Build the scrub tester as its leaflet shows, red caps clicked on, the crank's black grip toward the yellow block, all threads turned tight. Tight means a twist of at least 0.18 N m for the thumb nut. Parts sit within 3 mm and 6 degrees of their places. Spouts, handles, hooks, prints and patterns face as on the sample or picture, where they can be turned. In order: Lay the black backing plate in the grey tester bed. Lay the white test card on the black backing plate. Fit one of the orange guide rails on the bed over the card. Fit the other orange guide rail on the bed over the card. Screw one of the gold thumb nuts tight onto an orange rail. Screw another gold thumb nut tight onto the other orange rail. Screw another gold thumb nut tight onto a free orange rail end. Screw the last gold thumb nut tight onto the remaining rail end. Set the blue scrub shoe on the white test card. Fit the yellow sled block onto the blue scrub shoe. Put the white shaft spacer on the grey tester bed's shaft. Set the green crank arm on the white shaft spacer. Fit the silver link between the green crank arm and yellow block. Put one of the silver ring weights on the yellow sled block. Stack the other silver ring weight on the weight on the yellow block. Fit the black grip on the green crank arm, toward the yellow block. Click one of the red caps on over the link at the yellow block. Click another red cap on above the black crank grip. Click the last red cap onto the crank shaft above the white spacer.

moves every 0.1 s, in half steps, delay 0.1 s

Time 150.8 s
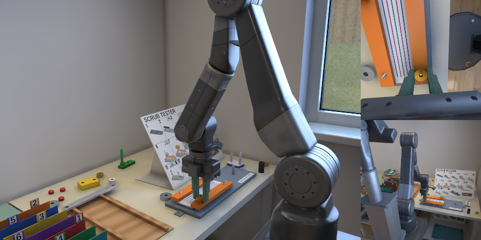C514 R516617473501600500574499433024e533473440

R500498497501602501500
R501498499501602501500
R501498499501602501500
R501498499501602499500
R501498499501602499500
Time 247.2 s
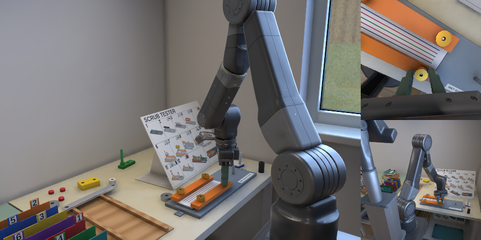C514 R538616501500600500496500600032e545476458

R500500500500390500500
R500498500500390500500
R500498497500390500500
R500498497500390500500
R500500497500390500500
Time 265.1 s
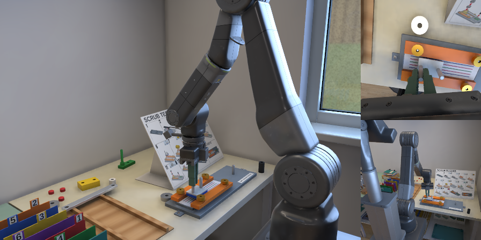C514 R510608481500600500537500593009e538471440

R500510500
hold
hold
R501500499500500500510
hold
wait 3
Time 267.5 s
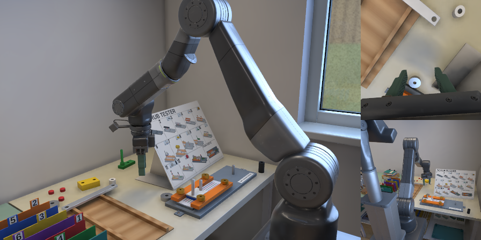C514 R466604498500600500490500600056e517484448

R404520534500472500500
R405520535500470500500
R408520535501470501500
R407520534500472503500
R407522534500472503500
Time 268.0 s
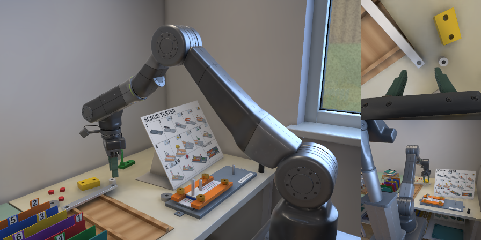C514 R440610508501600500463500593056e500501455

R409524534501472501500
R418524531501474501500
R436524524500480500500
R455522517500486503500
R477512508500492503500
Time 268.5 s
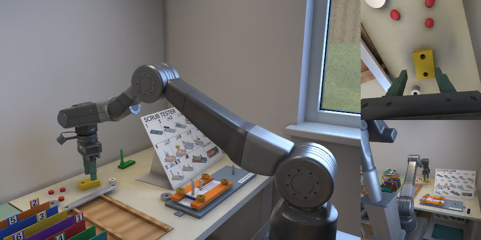C514 R418617516501600500443501582056e486525460

hold
hold
hold
R504512499500496500500
R506526497500492500500
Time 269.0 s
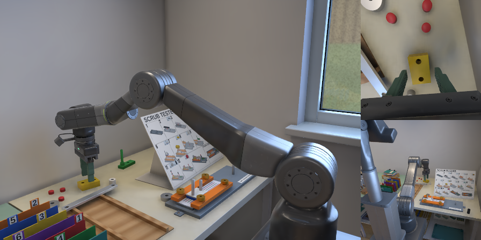C514 R416618517500600500441500581056e484529461

R504530499
R504524499
R503514500
R501504499
hold
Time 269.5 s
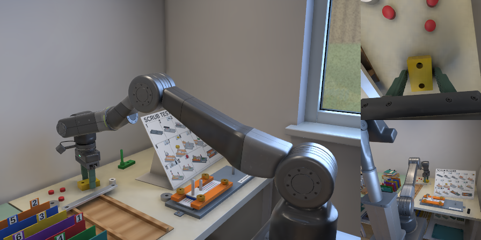C514 R416625516500600500438500579056e483531462

R501498499500500500460
R501498499500500500460
R503498500500500500460
hold
R503498500500500500490
R501498499500500500490
R501496499501500501490
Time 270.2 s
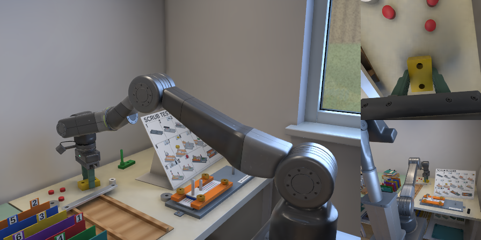C514 R417625516500600500438500579042e483531462

hold
R501498499500500500500
hold
hold
hold
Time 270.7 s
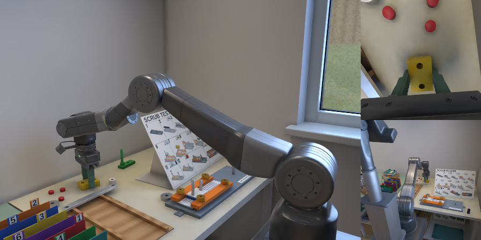C514 R416625516500600500438500579042e483531462

hold
R507480499500498500500
R517464494
R538454484500496500500
R561454473500496500500
R578454468500494500500
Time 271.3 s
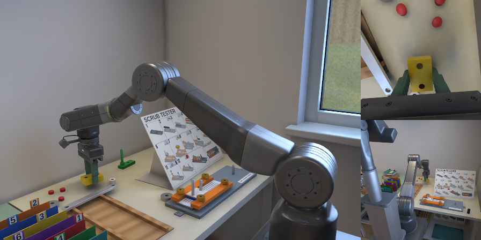C514 R422617514500600500437500577042e486523460

R588458466500492500500
R593462466500494500500
R593464466499494499500
R595468468499492499500
R596472469499492499500
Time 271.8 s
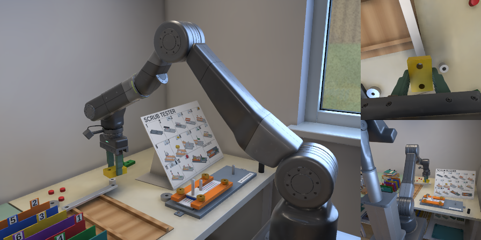C514 R446607505499600500432500573042e502499454

R599474469500494500500
R598476470500494500500
R599480472499492499500
R599484472499492499500
R600486470500494500500
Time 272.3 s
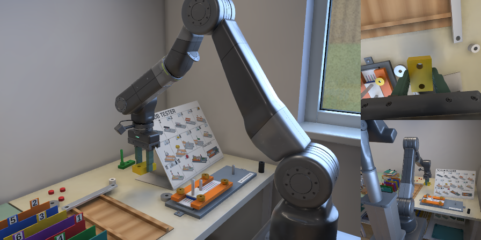C514 R473601497499600500427500568042e519482447

R600488470501494499500
R602490472501492499500
R600492473499492499500
R595496473499494499500
R586500476500494500500
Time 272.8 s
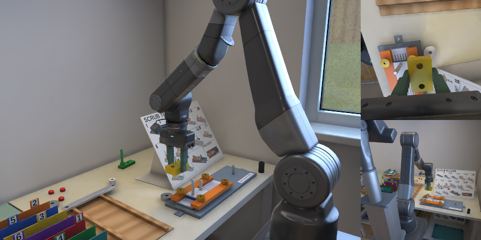C514 R500599489499600500422500563042e536472441

R569506482
R548508486
R524506493499498499500
hold
hold
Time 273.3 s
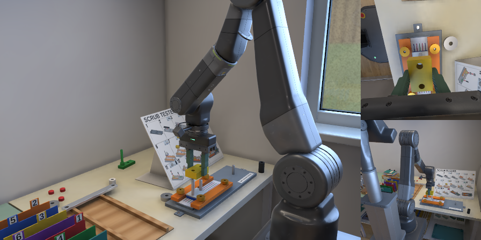C514 R514601486499600499421500561042e544469438

hold
R501504499501500499500
R503508500
R501508501
R500506500
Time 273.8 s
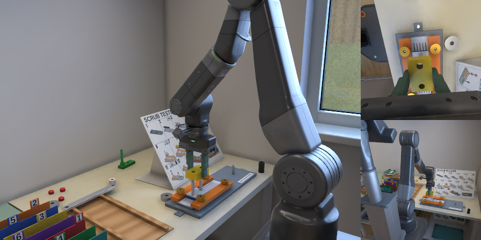C514 R514602486500600500420501561042e543469439

R501508499
R501512499
R501516499
R501522499
R500524500
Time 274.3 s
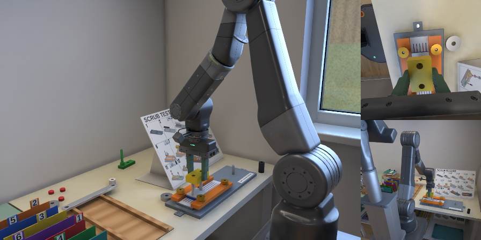C514 R514606486500600500421500561042e541471441

R501524499
R501528499
R501532499
R500530500
R501524499501500501500
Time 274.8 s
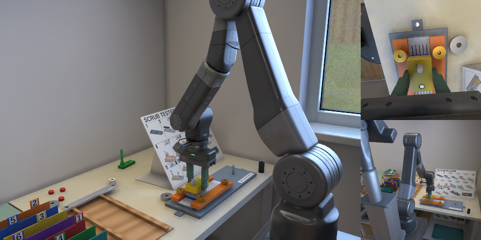C514 R514614486500600500421501561042e535474446

R501512499
hold
R501500499
hold
R501500499500500500510
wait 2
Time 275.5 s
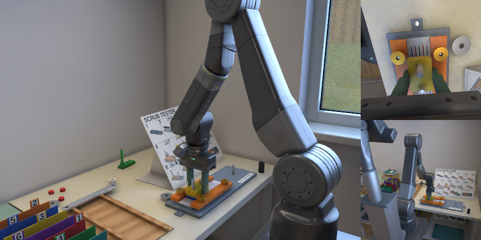C514 R514616486500600500421500561042e533476448

hold
hold
hold
R499476499
R497450500
R490426501500502500500
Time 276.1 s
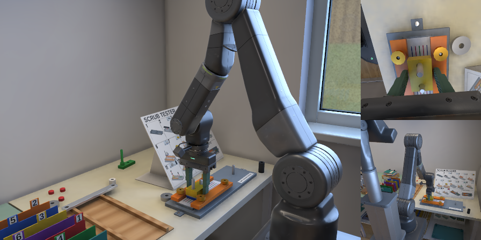C514 R514615486500600500421500561052e534475447

R477418503500502500485
R446436508500502500500
R415464514500502500500
R400496518500504500500
R398516520500504500500
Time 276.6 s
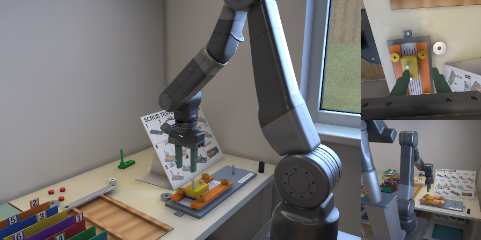C514 R502598488500600500422500562037e539471439

R398524520
R398526522500502500500
R404526531501504501500
R407528539500504503500
R412528548
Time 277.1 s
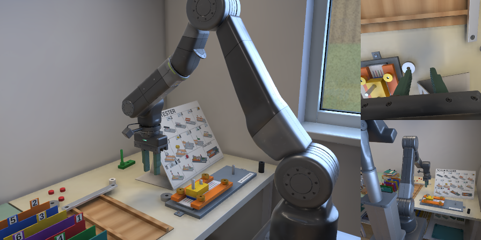C514 R474604495501600500424500565037e520481446

R415530554501502501500
R418532559501504501500
R421532562
R426532562
R431528558501502501500
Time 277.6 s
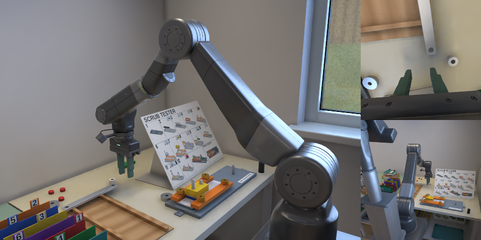C514 R450613510500600500426500567037e503499457

R443522548501504501500
R459516535
R480508517
R496502504
hold
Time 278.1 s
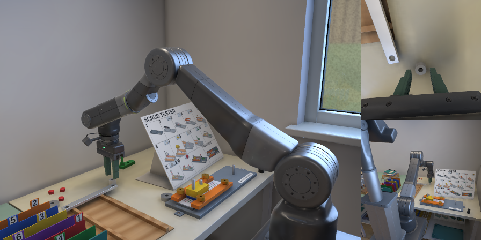C514 R437619522500600500427500568037e494515464

hold
R501514499
R503528497
R503530497
R501522499
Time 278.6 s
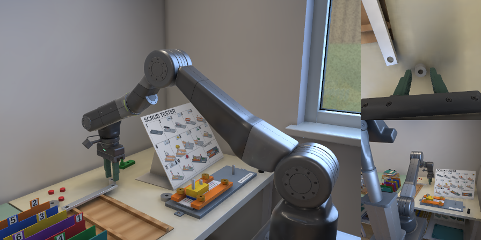C514 R437622521500600500427500568037e494516465

R501512499
hold
hold
R501498499500500500463
hold
hold
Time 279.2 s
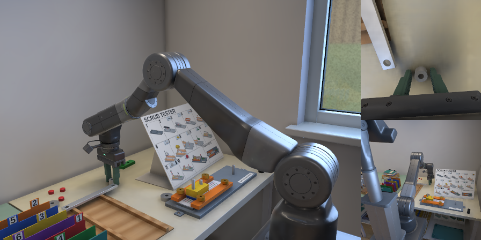C514 R437625521500600500427500568037e493518465

hold
hold
hold
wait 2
R504478499
R508458494
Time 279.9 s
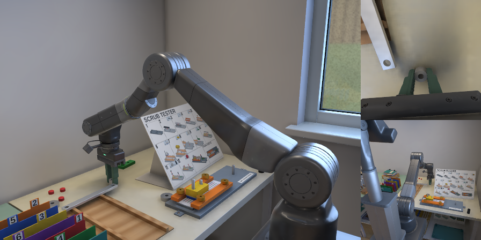C514 R437625521500600500427500568023e493518465

R527444479
R547442462500498500500
R567448448
R579462438499498499500
R585474435499498499500
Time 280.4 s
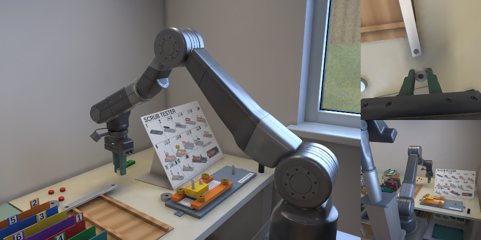C514 R449611512499600501426499567023e501502459

R588482435499498499500
R593486444500498500500
R599488455500496500500
R606492473
R609494490499498499500
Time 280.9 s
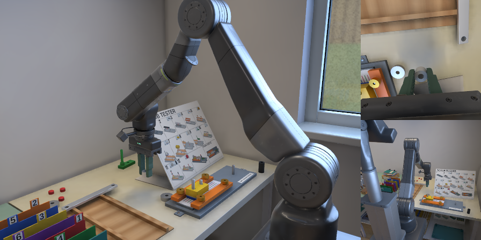C514 R474607498499600501424499565023e517484449

R609496507
R606496521
R603498536501498499500
R599500548501496499500
R596502554
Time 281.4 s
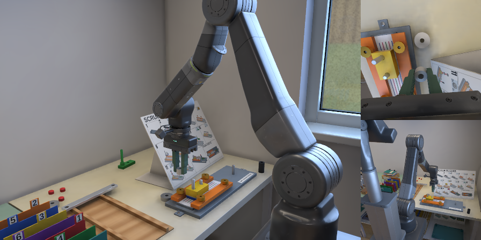C514 R503607503500600500423499564023e532477451

R592502558500498500500
R592504561
R590504562501498499500
R589504561
R590504560501498499500
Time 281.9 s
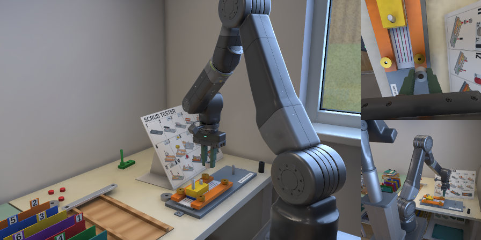C514 R528608520499600500422500562023e542478461

R588506557501498499500
R581510550501498499500
R564510538501498499500
R547508527
R525504514
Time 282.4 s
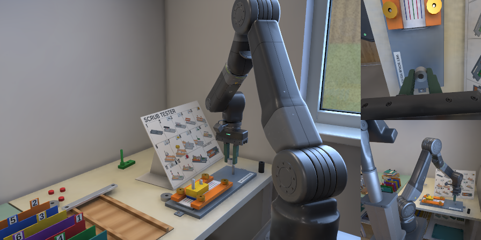C514 R549611533500600500421500561023e552482472

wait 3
R500498497
hold
hold
R499498496
hold
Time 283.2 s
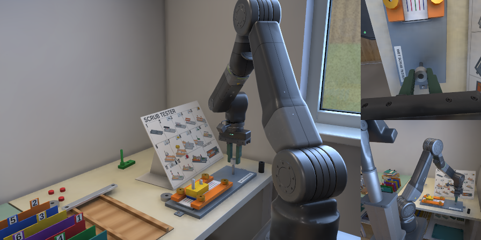C514 R551611535500600501421500561023e553482473

hold
hold
R500502497
R500506497
R500508497
R501508499
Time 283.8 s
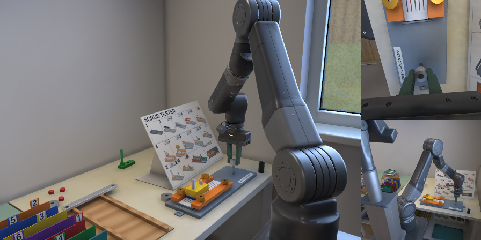C514 R551612534500600501421500561023e553483474

R501510499
R500514497
R500524497
R500532497
R500534497
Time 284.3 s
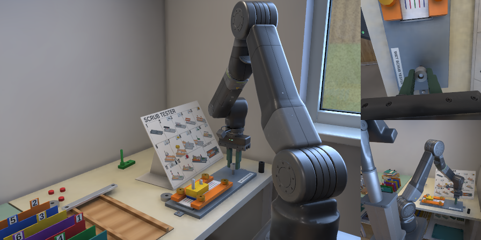C514 R551617534500600501421500561023e552485477

R500528497
R500514497
R500502497
hold
hold
R500500497500500500510
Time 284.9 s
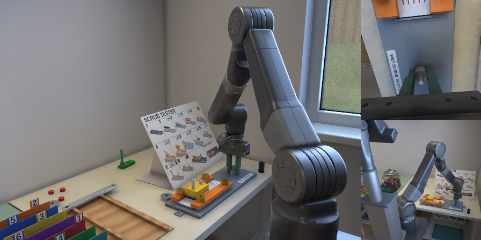C514 R551622534500600501421500561023e551488480

hold
hold
hold
hold
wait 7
R501474499
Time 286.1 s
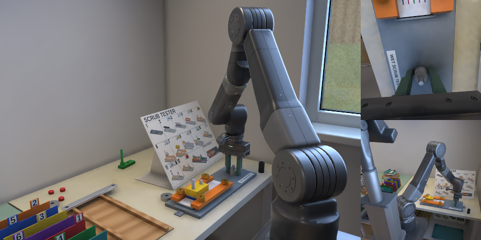C514 R551622534500600500421500561033e550488480

R499450499
R493426501503498500500
R484412504506498497508
R473404507507498496500
R459404510504498496500
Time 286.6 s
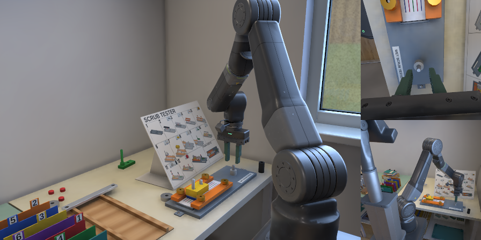C514 R549608535501600503420499560033e552481471

R449408514504498496500
R439414515506498497500
R431420518506498497500
R426426520507498496500
R422432521507496496500
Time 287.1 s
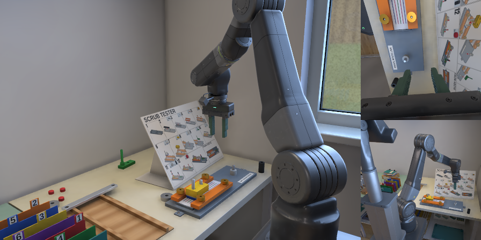C514 R534583540505600508419499559041e550475459

R419434521506496497500
R418438523506498497500
R417442524506498497500
R414444524506498497500
R412448525507498496500
